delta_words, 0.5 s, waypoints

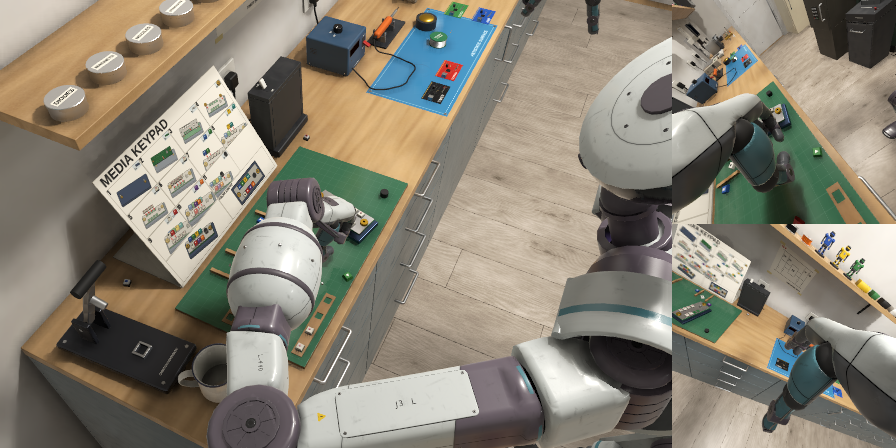R 486 692 1161, 0 100 0, -86 0 51, 119, tips 21 -14 152, 30 130 154, 6 130 155. L 2 1024 792, -5 100 -6, -53 -7 -85, 10, tips 24 -37 133, 26 -80 136, 9 -54 93. Camera 1097, 1 77 64, 100 -1 0

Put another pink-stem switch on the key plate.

R right 0 tipaway 0t500500500i500500500 L left 58 down 11 near 150 tipnear 1 ccw 7 open 1t500500500i500500500m500500500
